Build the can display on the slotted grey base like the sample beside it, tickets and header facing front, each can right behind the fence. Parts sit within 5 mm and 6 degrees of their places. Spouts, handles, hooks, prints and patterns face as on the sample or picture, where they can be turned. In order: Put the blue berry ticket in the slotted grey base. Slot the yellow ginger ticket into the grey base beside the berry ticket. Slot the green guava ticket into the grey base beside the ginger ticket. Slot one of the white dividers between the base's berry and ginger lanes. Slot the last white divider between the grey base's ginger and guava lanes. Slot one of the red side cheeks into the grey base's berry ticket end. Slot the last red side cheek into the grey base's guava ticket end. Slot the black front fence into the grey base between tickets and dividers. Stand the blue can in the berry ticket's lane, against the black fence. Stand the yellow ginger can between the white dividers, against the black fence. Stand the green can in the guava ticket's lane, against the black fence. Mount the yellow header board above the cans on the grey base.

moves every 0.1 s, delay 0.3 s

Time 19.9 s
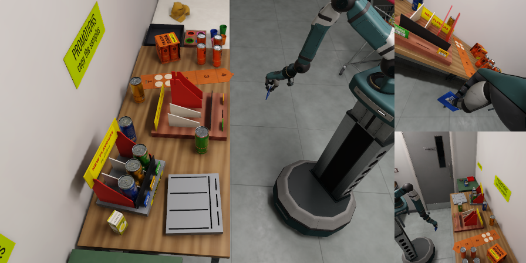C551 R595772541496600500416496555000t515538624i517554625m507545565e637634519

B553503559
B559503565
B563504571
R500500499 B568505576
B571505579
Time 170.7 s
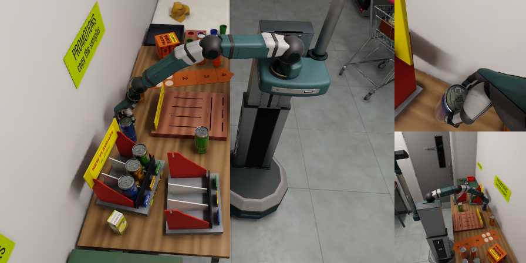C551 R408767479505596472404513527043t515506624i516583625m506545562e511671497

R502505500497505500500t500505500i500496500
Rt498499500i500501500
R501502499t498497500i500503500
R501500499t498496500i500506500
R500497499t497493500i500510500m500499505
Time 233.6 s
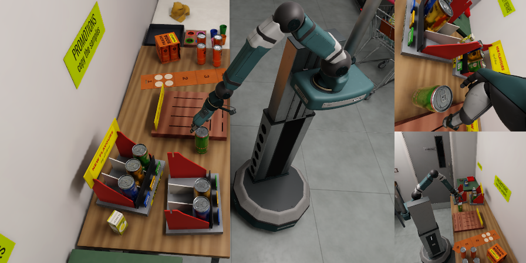C551 R499753462490594534422514439054t515500624i515594626m506543574e574626474

R508507497508487508500
R505509498506490506500
R503515499504494503500
R501522499
R500522500
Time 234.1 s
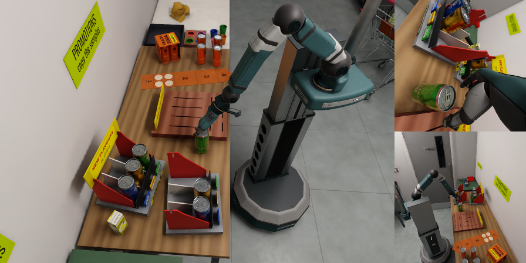C551 R502756461472587540435514425054t515500624i515594626m506543574e573627472

R500517500t500506500i500496500
R501509500
Rt500506500
Rt500505500i500497500
Rt500505500i500496500
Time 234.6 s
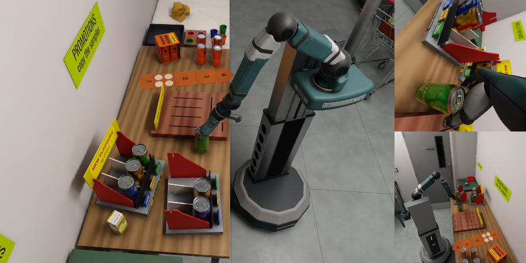C551 R502765461468585542438515423052t515501624i515593626m506543574e568633471

Rt500501500
Rt500501500i501500500
Rt500508500i501494500m500500499
R500500500t501515500i501488500m500500497
Rt501518499i501484500
Rm500500497
Rt501518498i501483499m500500497
Rm500500497
Rm500500497
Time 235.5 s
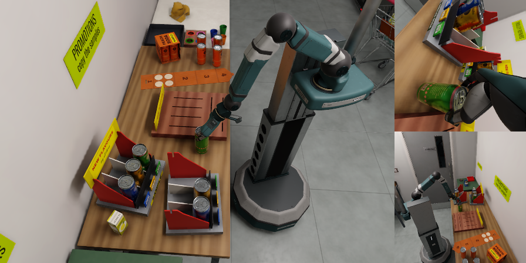C551 R503766461468585542438514423041t515509624i515587626m506543572e568634471

Rm500500497
hold
Rm500500497
R499501500
hold
Rm500501498
R499501499
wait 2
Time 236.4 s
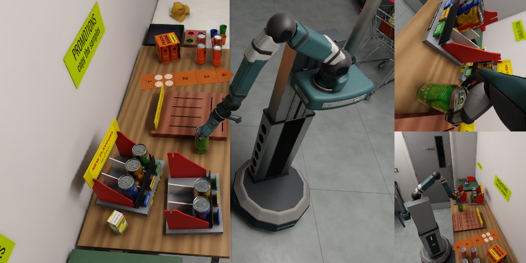C551 R502766461468585542438514423042t515508624i515586626m506544563e568634471

R499504500
R499507500499501500500
R499507500498503498500
R499506501496507495500
R498506502493511492500
R497507502491515490500
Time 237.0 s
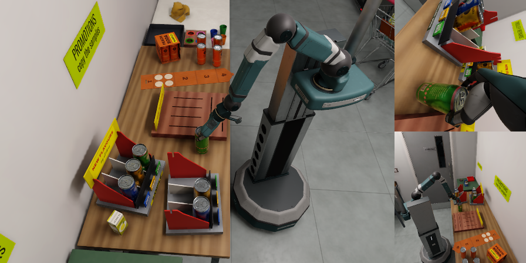C551 R502766461469586541437514423042t513508624i515585625m506544563e568635470

R497507503490518490500t505519499i501486500m500501500
R497507503489521490500t504519499i502485500
R497507503488522490500
R497507504488523491500
R498507504488523493500
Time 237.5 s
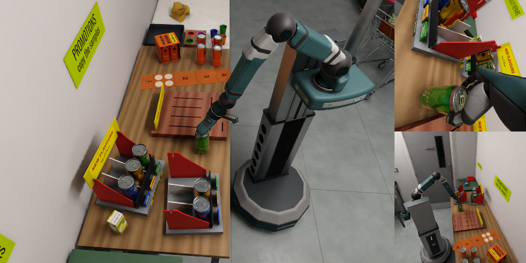C551 R502766461489593534423513438043t512508624i515586625m506545563e568634471

R499508504488524494500
R500508505488524495500
R501507505488524495500
R502507505488524497500
R502507504488524498500
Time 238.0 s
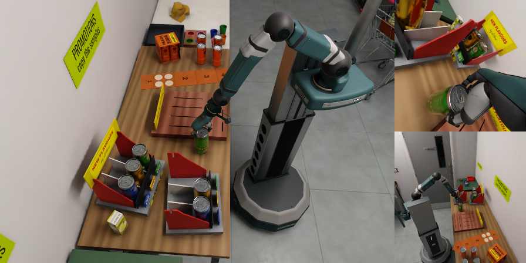C551 R501766461509599513406513470042t513509624i516587626m506545563e567635474

R502507504487524499500
R502507504487524499500
R503507504487524500500
R503507504487523502500
R503507504488520503500
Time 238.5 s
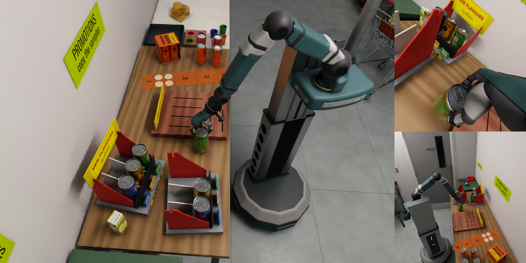C551 R501767462512598486401513507042t511509624i517586626m506545563e567635476

R503507503490517503500
R503507502492512502500
R503507501494509501500t503514500i499488500
Rt501505500i500496500
R502506499t499499500i500501500
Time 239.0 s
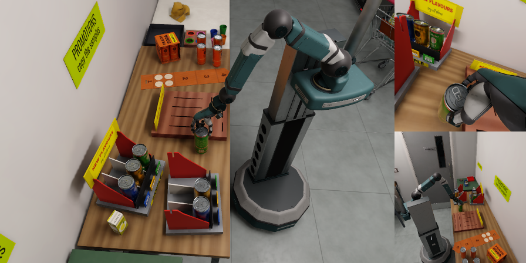C551 R502767463499594465408513537042t513509624i517586626m506545563e566635477

R502504498t499497500i500504500
R502502498t499496500i500505500
R502500498t500492500i499507500m500498504
R501497498t502494500i499504499m500496507
R500493497502497499500m500499507
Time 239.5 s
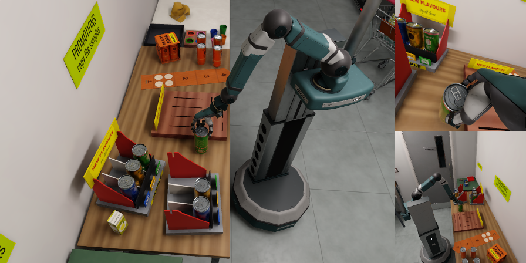C551 R502767463496592461410513541047t513506624i517589626m506546563e566635478

R499488497505493498500m500500509
R498484498507489497500i499500500m500501506
R498483498508488497500m500501503
R499488497507489497500
R499494497507489498500
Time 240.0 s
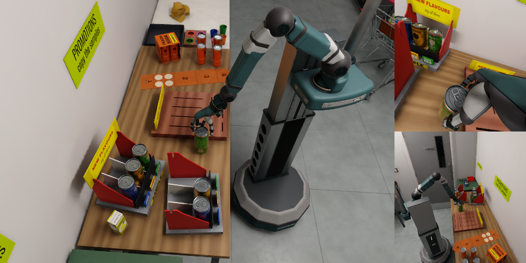C551 R502762462502594467407514534054t515499624i516594625m506543574e569631478

R499498498508486498500
R499499498510483498500
R499499498510482499500
R499499498509484500500
R500500498507488500500
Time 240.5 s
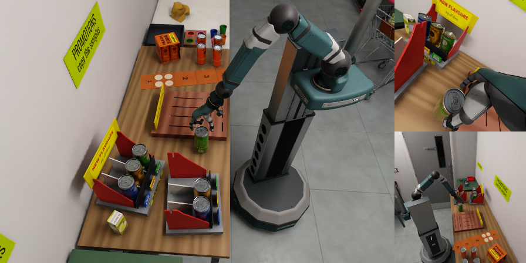C551 R502759462511597480402514516055t515499624i515594625m506544574e571629477

R500501498504491500500
R500500499
R500500500501499500500
hold
R500500500500500500500
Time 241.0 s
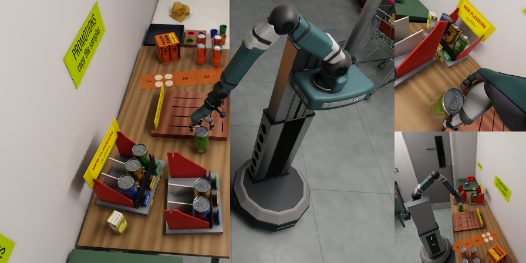C551 R502759462514599496401514495055t515499624i515594625m506544574e570630476

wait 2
R499508500
R499515500
R499518500
R499514500
R500509500
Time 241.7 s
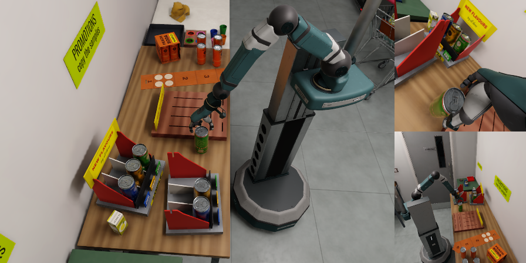C551 R501762462514599496401514495055t515499624i515594625m506544574e569632476

hold
hold
Rt500506500i500494500
hold
Rt500506500i500495500
Rt500506500i500494500
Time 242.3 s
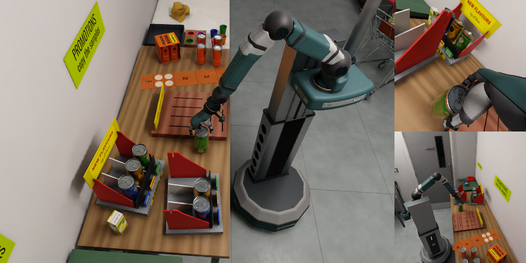C551 R501766462514599496401514495054t515500624i515594625m506544574e567634475

Rt500505500
Rt500501500i500499500
Rt501510500i501490500m500500498
Rt501519499i501481499m500500497
Rt501525498i502475498m500500497
Rm500500497
Rt501526497i502475497m500500497
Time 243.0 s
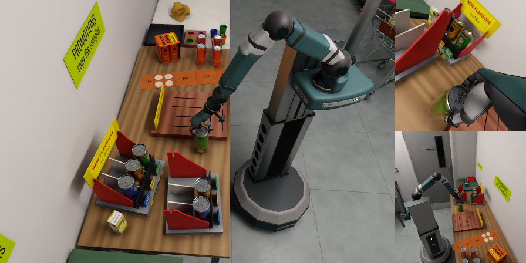C551 R501766462514599496401514495043t515507624i515586625m506544573e567634475

Rm500500497
Rm500500497
R500499500
R500493500m500500497
R499486500
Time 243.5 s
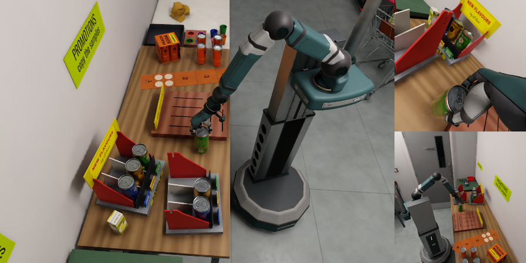C551 R501766462514599496401514495042t515508624i515585626m506544568e567634475

R498476500m500500497
R498467500
R497455499
R495447499m500501499
R494441499
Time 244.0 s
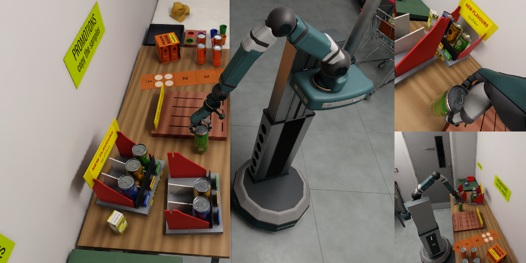C551 R501760462514599496401514495041t515508624i515585626m506544564e569631476

R494441499
R494441498
R494444498
R495450498
R496459499
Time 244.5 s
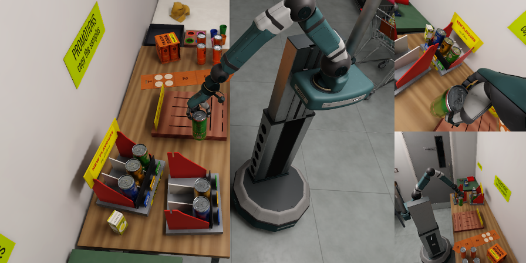C551 R498733461514599496401514495042t515508624i515585626m506545563e581618477

R497471499
R497481499
R498489499
hold
hold
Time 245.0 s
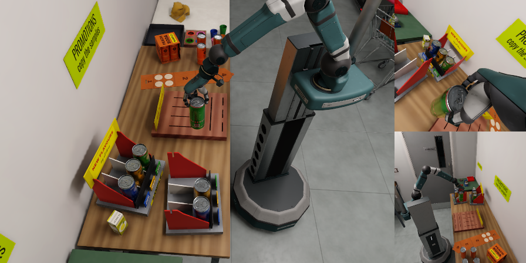C551 R496713461514599496401514495042t515508624i515585626m506545563e591611479

hold
hold
hold
B504500497
B512500493
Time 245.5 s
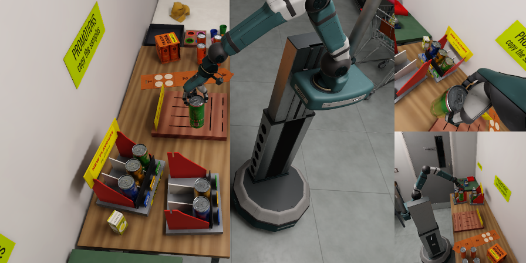C551 R495712460514599496401514495042t515508624i515585626m506545563e591610479

B522500487
B530500482
B538499477
R501498501 B546499473
B553499469
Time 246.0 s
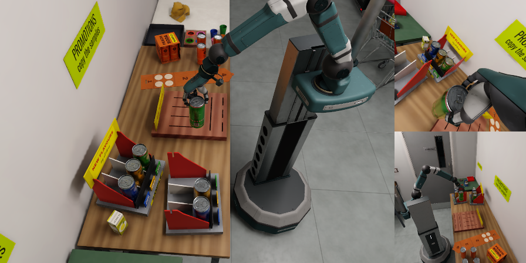C551 R496712458514599495401514497042t514508624i515585626m506545563e592611475

B559498466
B564498461
R500497500 B568497460
B571497459
B573497457
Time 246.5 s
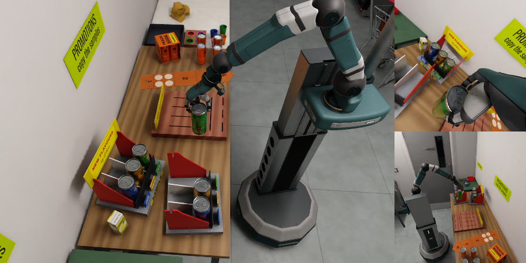C551 R498712448514599494401514508042t514508624i515585626m506545563e595611456

B574497458
B574497456
Rt503525497 B574497457
B571497459
B567497461
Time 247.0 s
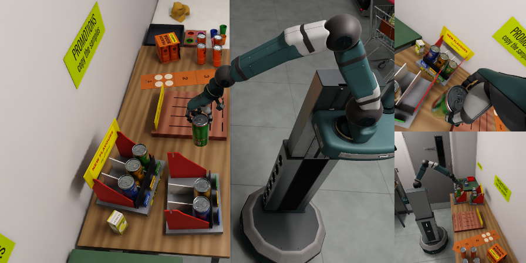C551 R499712433513599492404514523042t514508624i515585626m506545563e596611426

B562498464
B557498468
B551498471
B544498474
B535499480
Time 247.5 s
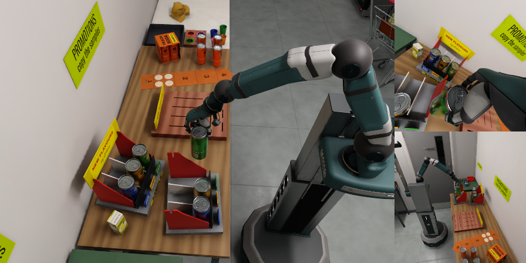C551 R498712418511599490408514536042t515508625i515585626m506545563e593611397

B527499485
R500497501 B519499490
B510499494
R501497500
hold
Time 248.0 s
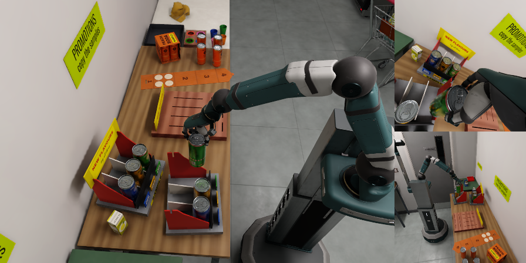C551 R496712410510599489411514544042t515508625i515585626m506545563e588611379

hold
hold
hold
hold
hold
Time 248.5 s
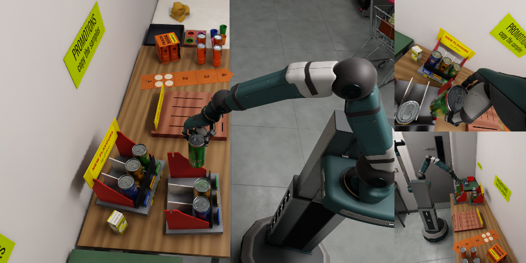C551 R496712410510599489411514544042t515508625i515585626m506545563e588610378

hold
hold
R500501498 B500500500
R500504496500499500500
R500506496
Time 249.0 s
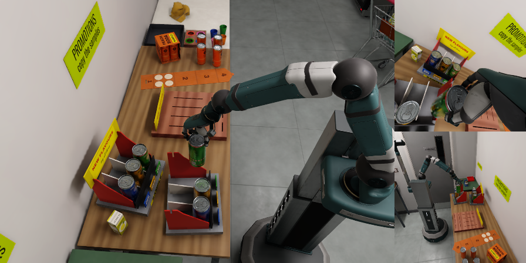C551 R496712410510599489411514544042t515508625i515585626m506545563e588610378

R500504498
R501501500
hold
hold
hold
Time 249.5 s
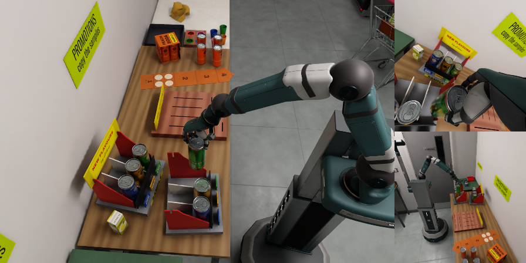C551 R496715409511599489411514543042t515508625i515585626m506545563e587611378

hold
hold
hold
hold
hold
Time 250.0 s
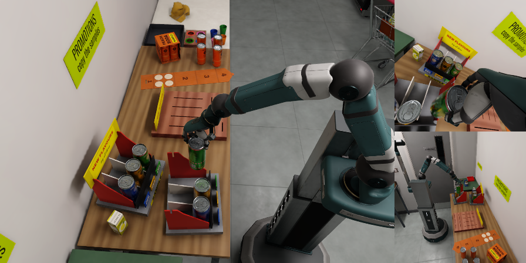C551 R496715409511599489411514543042t515508625i515585626m506545563e587611378

R501497500
hold
hold
hold
R505502496t501523497i502478497
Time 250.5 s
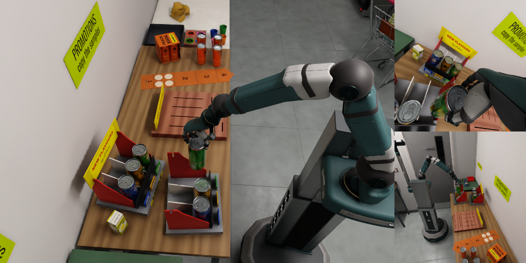C551 R496715409511599489411514543042t515508625i515585626m506545563e587611378

R508508493t500521498i501480498
R507518494500499500500t500519498i501481498
R503525498
R501532501t501518498i502482498
R500534501t501517499
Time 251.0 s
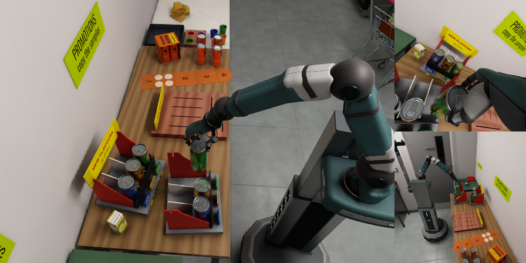C551 R498718407510599489411514543042t515508624i515585626m506545563e587611378

R500535501i501483499
R501533500t501516499
R501530500
R501526500
R502522501
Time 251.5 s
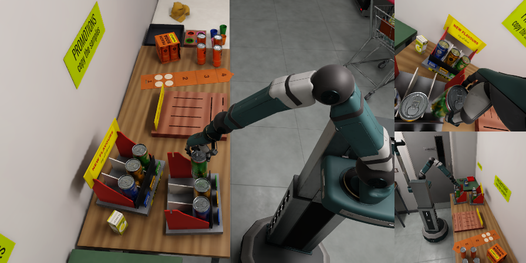C551 R498736407511599489411514543042t515508625i516586626m506545563e579617381

R502520501
R502519500
R502518500
R501515501500501501500
R501511501
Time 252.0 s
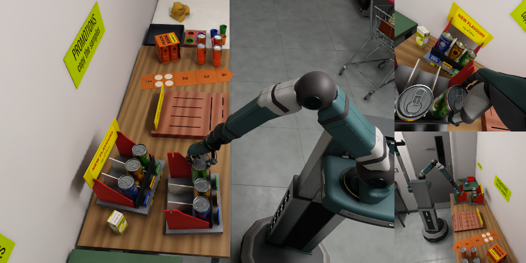C551 R499751407511599489411514543042t515509625i515586626m506545563e571626384

R502508500
R502506500
hold
hold
hold
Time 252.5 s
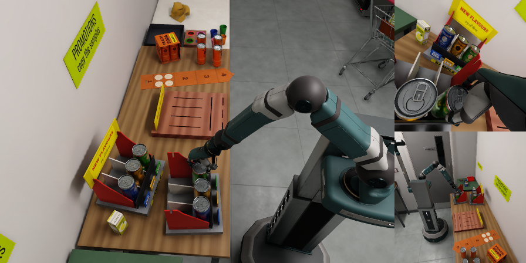C551 R499758407510599489411513544042t515508625i515586626m506545563e568630386

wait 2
R502503500t500508500i500491500
Rt501500500i500500501
R501501500t500498500i500502500
R501500499t500496500i500503500
R501499499t499493500i500504500m500499503
R500498500i500504500m500499507
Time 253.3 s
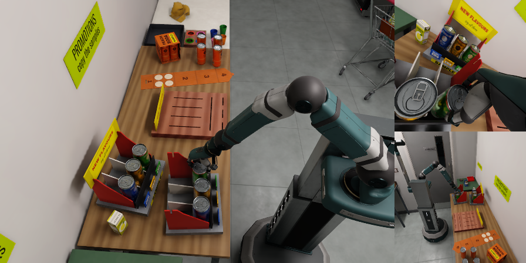C551 R499758408510599490411513544043t515508625i515587626m506545563e568630386

R500494500t500497500m500498507
R500490500i500500499m500500506
R500485500i500499500m500500505
R500482500
R500484500
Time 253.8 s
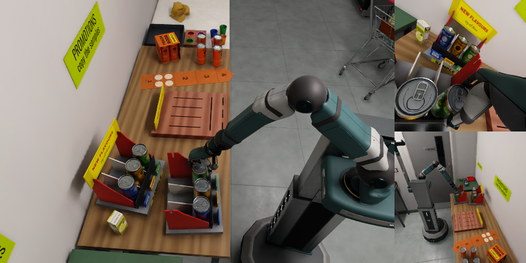C551 R499757407510599489411513544052t515501625i515593626m506544569e569629385

R501487500
R500493500
R500497500
hold
hold
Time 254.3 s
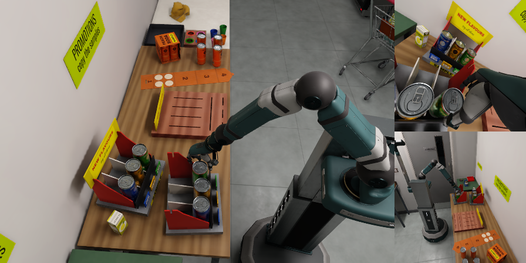C551 R499750407510599489411513544052t515501625i515592626m506544574e572625384

hold
R499505500
R498511501500500499500
R498517501
R499518501
R499515500
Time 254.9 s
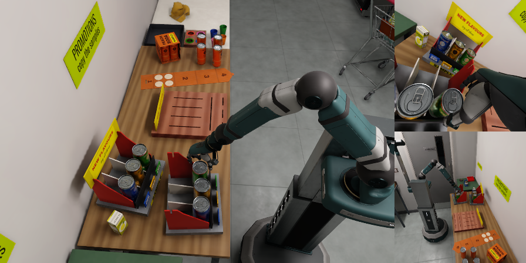C551 R499750407510599489411514544051t515501625i515592626m506544574e572625384

R500511500
R500506500
hold
hold
Rt500504500i500497500
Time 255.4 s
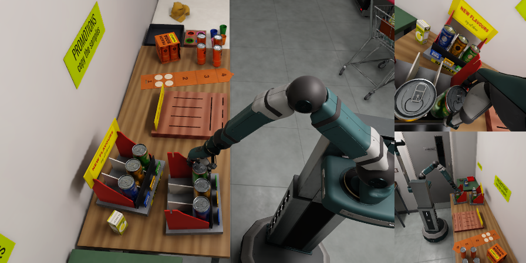C551 R499758408511599489411514543051t515501625i515592626m506544574e568630386

hold
Rt500504500i500497500
Rt500504500i500497500
Rt500504500i500497500
Rt500499500i500497500
Ri500497500
Rt500508500i500494500m500500499
Rt501518499i501485499m500500497
Rt502525498i502477498
Rt501523498m500500497
Rt501525497i502476497m500500497
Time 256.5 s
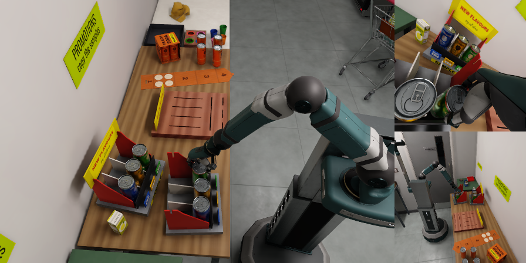C551 R499758408511599489411514543044t515506625i515586626m506544574e568630386

Rm500500497
Rm500500497
hold
Rm500500497
R500497499
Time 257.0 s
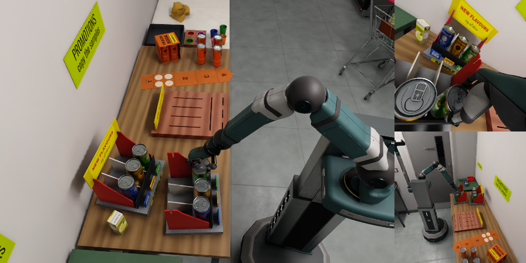C551 R499758408511599489411514543041t515508625i515585626m506544568e568630386

R501495499m500500497
R502494499
R503493499
Rm500501499
R501496499500500500500
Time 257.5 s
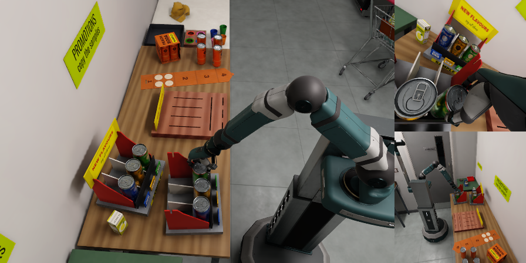C551 R499757407511599489411514543041t515508625i515585626m506544564e569629385

R500495499
hold
hold
R501497500
hold
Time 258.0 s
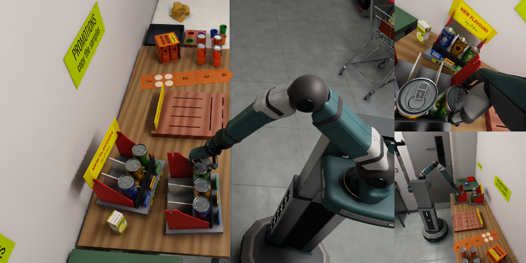C551 R500756407511599489411514543042t515508625i515585626m506545563e569628385

hold
R500500500t502522498i502479498
R501503500t501520498i501481498
R501505500t501519498i501482498
R501504500t502518498i501483498
